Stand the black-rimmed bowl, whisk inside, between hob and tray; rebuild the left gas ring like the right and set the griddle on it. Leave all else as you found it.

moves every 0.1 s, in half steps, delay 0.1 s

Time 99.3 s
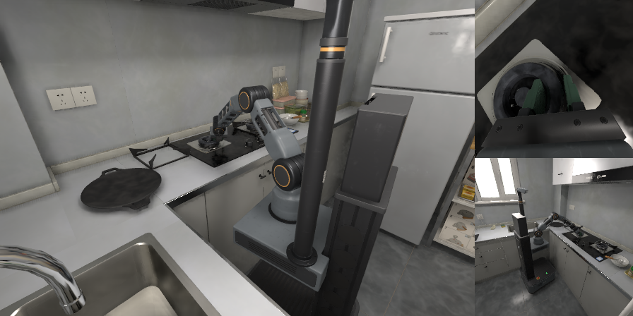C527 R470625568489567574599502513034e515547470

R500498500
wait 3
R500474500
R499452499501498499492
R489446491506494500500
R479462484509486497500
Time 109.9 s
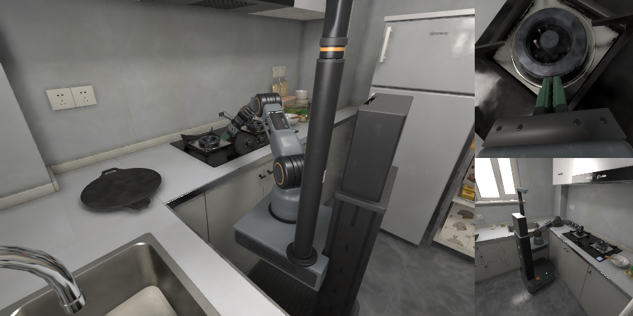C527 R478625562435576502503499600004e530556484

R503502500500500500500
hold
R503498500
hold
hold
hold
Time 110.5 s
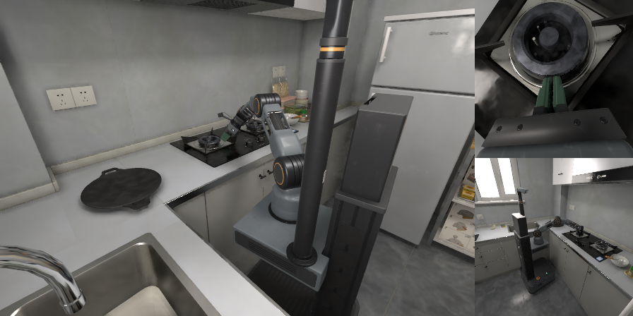C527 R478625562437578502503500600004e530556484

R500502500501500499518
hold
hold
hold
hold
hold
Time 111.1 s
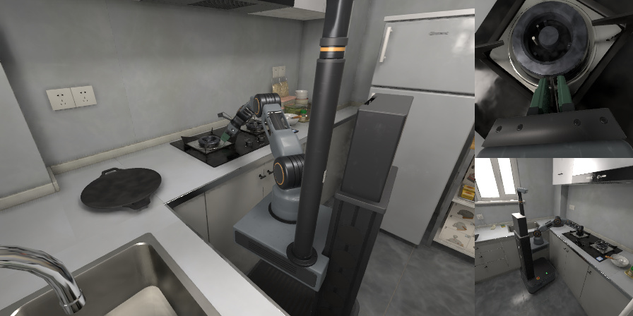C527 R478625562438579502503499600022e529556484

hold
hold
R506476500
R513454499
R516438496
R510444485500500500540
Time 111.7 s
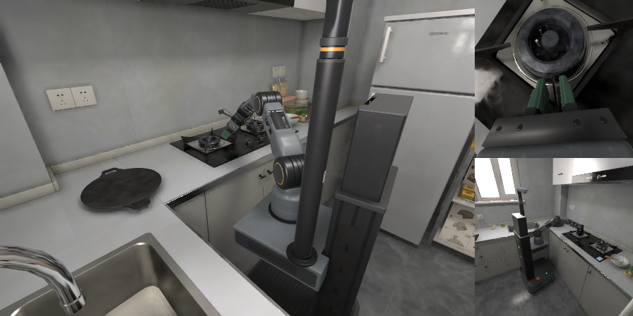C527 R480617562438578503503499600022e531553482

R493458457503502503540
R476476427507506504540
R462490407510506505540
R459496401510504502540
R459500401513502499540
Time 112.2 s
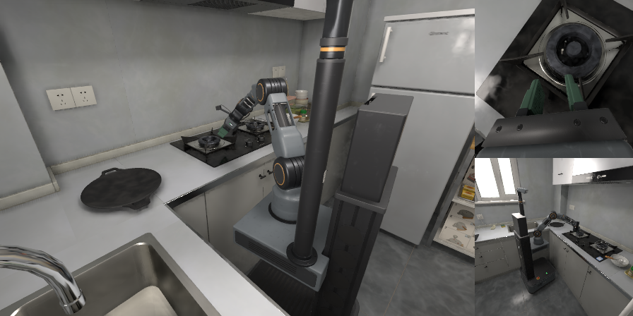C527 R474611544436576510507493600047e531537466

R461500400514502498540
R460500398517500498537
R460500398519498496500
R459500401520496495500
R459500401520494495500
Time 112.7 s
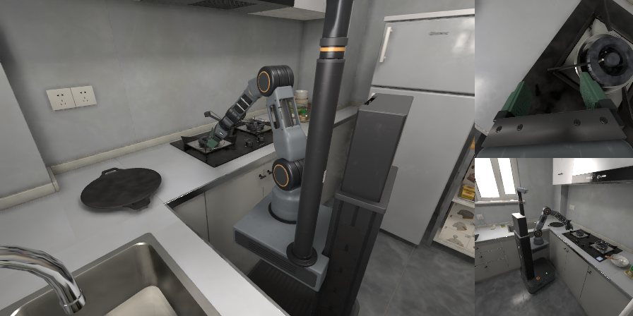C527 R463611517438575522506476597092e531527445

R458500400521494494500
R461500400521492494500
R461500400526490492500
R462500404529490492500
R462500407531490493500
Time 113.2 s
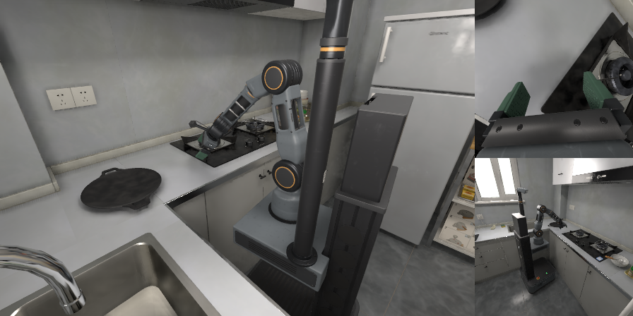C527 R452611491441572535497454589093e534523431

R462500410534490493500
R461498408533490494500
R458496405530488497500
R458496402527484497500
R458498400527484497500
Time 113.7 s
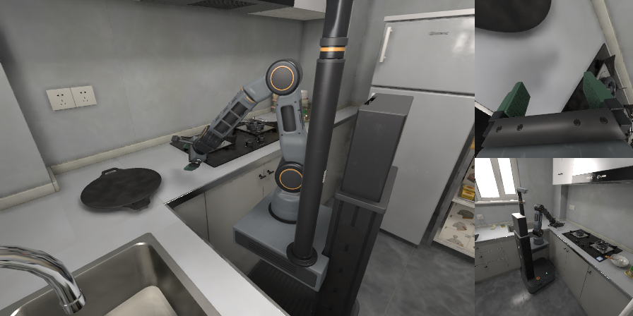C527 R442610466439563548485431571093e533522424

R458498400527486497500
R458498400527486497500
R458498400527486497500
R457498401527490497500
R455498399527492497500
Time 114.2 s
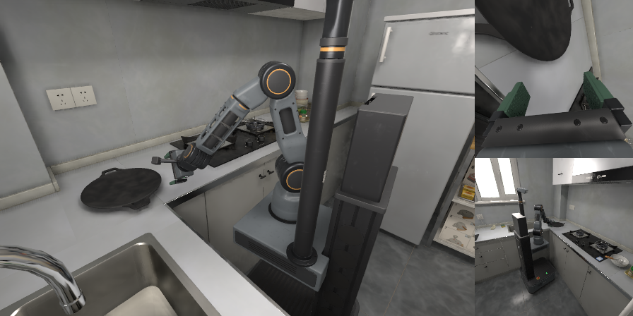C527 R431610440435552556476416549093e524524418

R457498401528494498500
R458496400527498499500
R459496401524500502500
R465496415521502502500
R472498435517502503500
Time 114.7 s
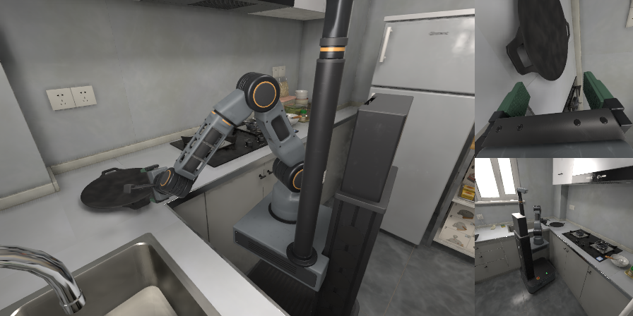C527 R420609414435537566475407528093e510531405

R484498463510502502500
hold
R500500500
hold
hold
hold
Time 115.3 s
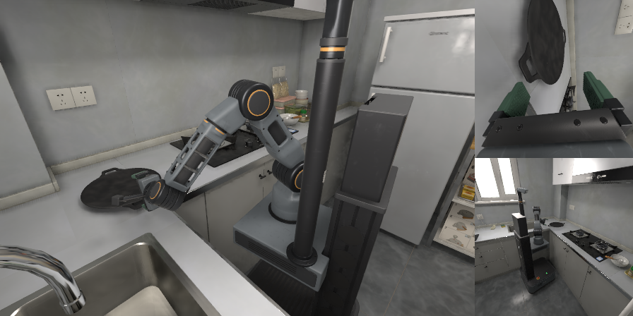C527 R418609410435534568476406524093e508534402

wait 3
R493520507
R483538514
R478548515
R480544513
R487536509
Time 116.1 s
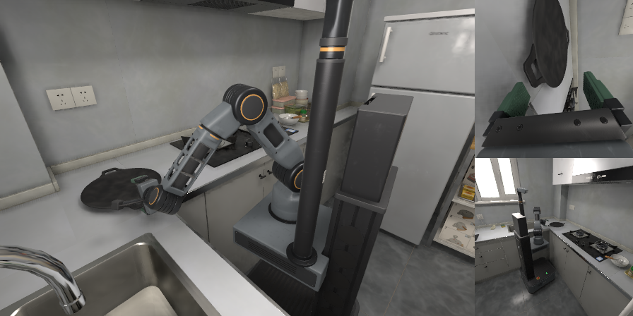C527 R415616412435534568476406524093e501538401

R491526505
R487512512505500506500
R478504523511500512500
R475504526514500515500
R484504521515500516500
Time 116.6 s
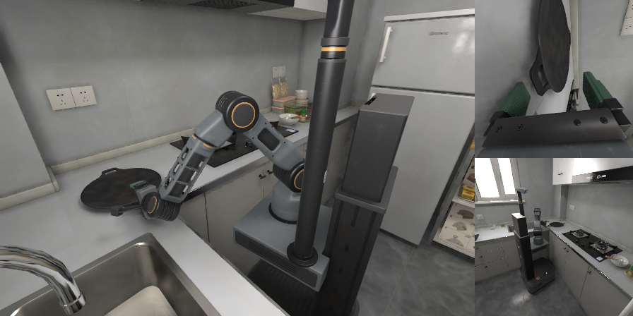C527 R412620415434528569480404520092e497542401

R484504518516500518500
R484504518516500515500
R478504526515500513500
R472504532512498513500
R471506533510498510500
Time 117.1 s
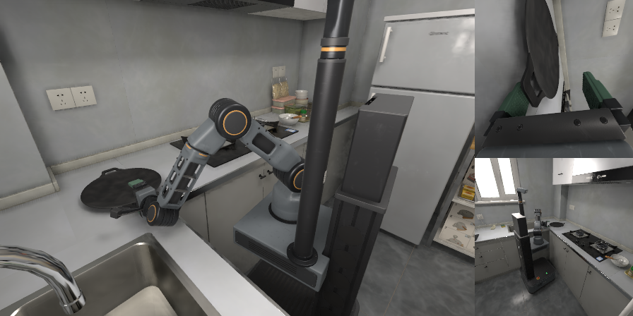C527 R408619419432512572492401508091e491547401

R472506532507500507460
R479508525504500504460
R488508514503498503460
hold
R498502504501500501460
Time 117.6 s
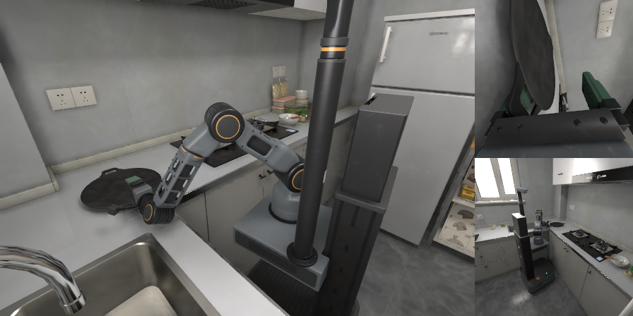C527 R403620424431507572495400505081e488550403

R500496503500500503460
R500496500500500503460
R500498500501500501460
R500498500500500500460
R500498500500500500460
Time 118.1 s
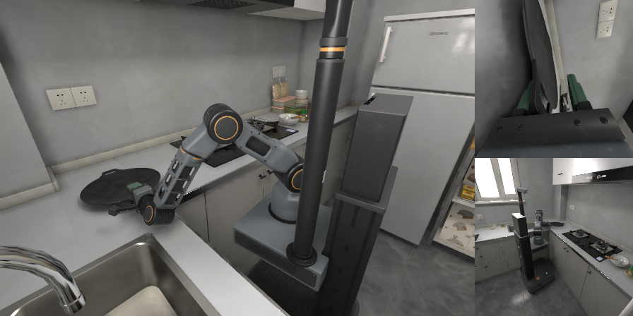C527 R403620424431506572496400504037e488550403

hold
hold
hold
hold
hold
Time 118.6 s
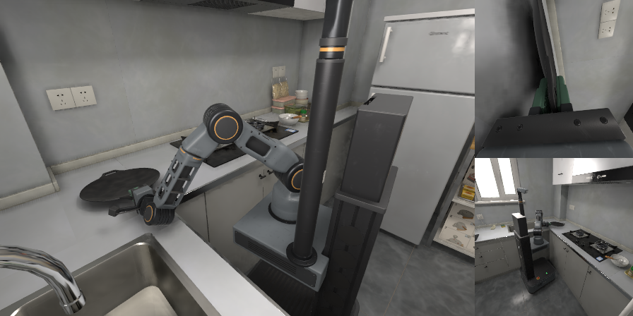C527 R403621424431509572494400506012e489549403

hold
hold
R500476500510500510500
R501458501514500512500
R503446503515500513500
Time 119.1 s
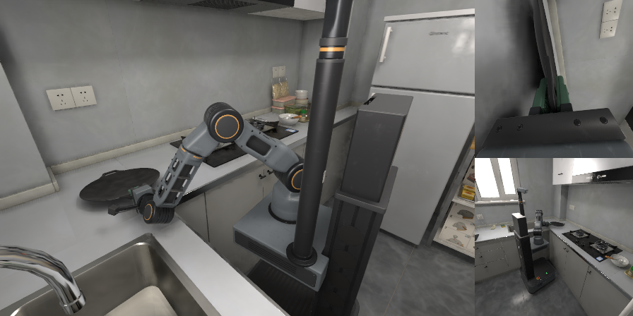C527 R403619424431507572495400506014e490548403

R503444509516500515500
R504446516515500516500
R508452520512502513500
R505470514510502510500
hold
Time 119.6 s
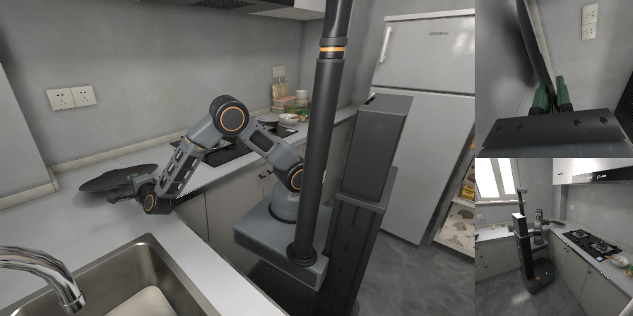C527 R404606427431497572502400498014e493544406

R501496501
hold
B499500500
B492500500
B479500500
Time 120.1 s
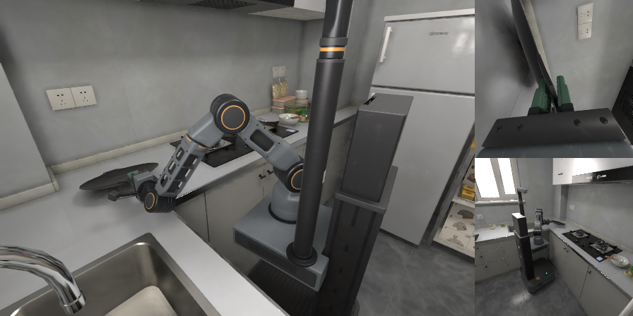C527 R404606427431495572504400496014e494544405

B464500500
R504496496 B452500500
B444500500
B440500500
B440500500
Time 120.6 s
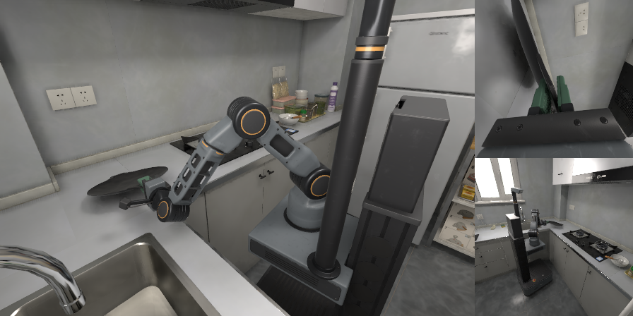C527 R422606413431495572504400496014e513544390

B446500500
B455500500
B467500500
B482500500
hold
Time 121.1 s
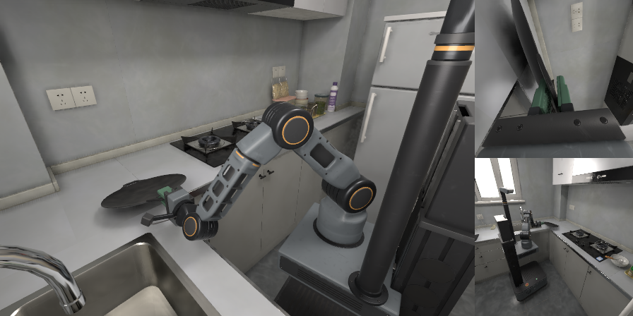C527 R441606398431495572503400496014e530544377

hold
hold
hold
R503518497497500497500
R504538496493500493500
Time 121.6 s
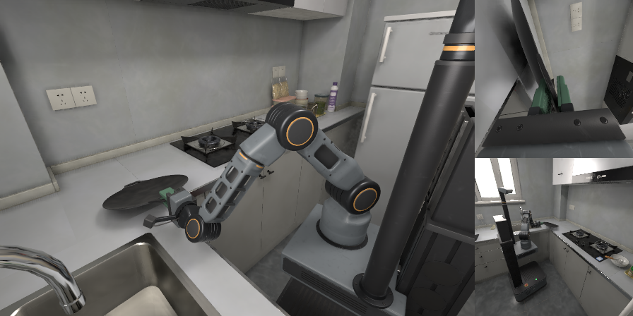C527 R441606398431495572503400497014e530544377

R504550496489500491500
R504548496489500491500
R504542496490500493500
R501534499493500493540
R500518500496500496540
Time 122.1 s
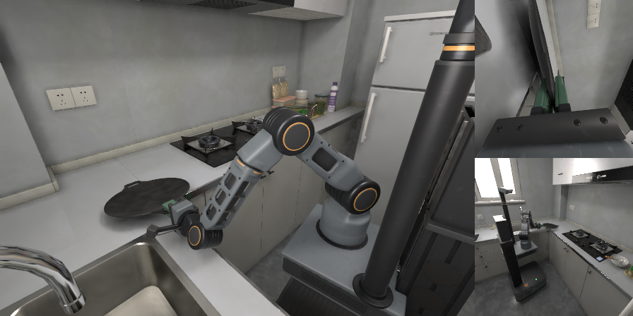C527 R442619397431509572494400506007e527547375

R500504500500500500540
R500498500501500501540
R499498501501500501540
R500500503501500501540
R500500503501500501540
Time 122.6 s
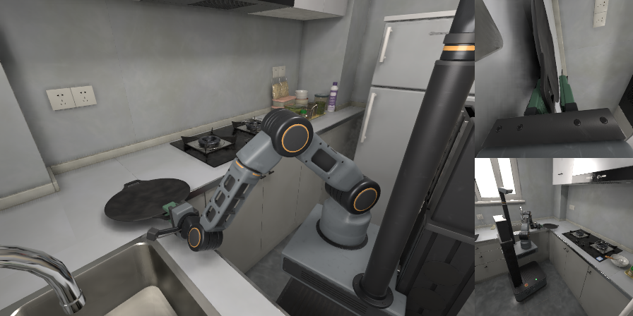C527 R442620397431510572493401508030e527548375

R500500500500500500540
R500500500500500500538
hold
hold
hold
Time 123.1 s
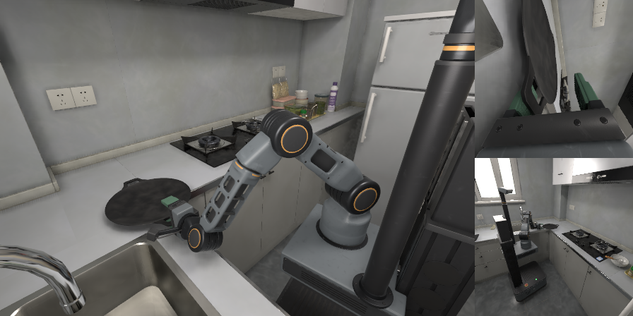C527 R442620397431510572493400507075e527548375

R500498500
hold
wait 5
R501500499
hold
hold
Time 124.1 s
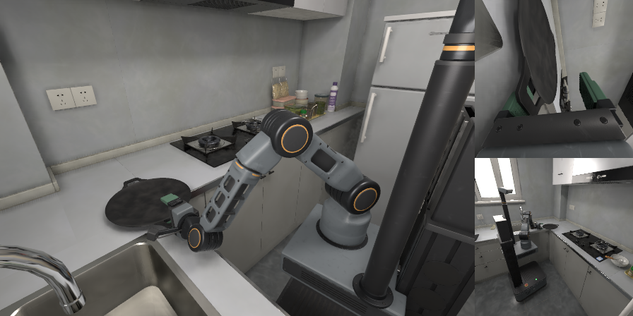C527 R442620397431510572493400507081e527548375

hold
R511500509500488500500
R525500518500478500500
R533498529500470500500
R533500535501466501500
R530500541501462501500
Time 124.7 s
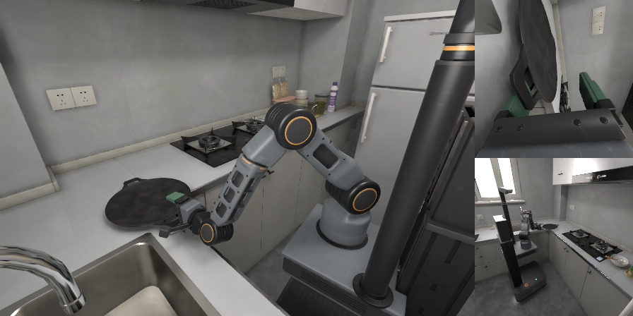C527 R447620401420510560492400506081e531542382

R525502545501462501466
R522502547501462504500
R520506547501462504500
R513518549503462506500
R504530548504464507500
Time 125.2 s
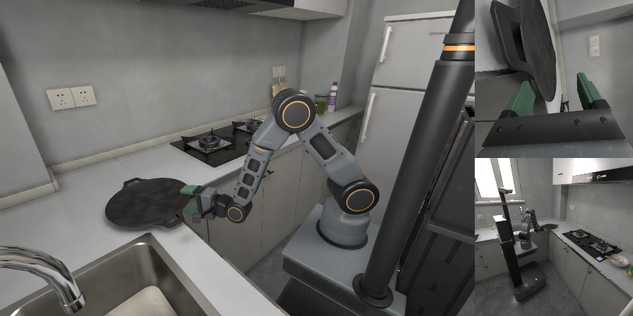C527 R453621412406507532493400503069e534539394

R493544548503464509500
R483546543501466510500
R466536531500476506500
R456518514500488503500
R466504502
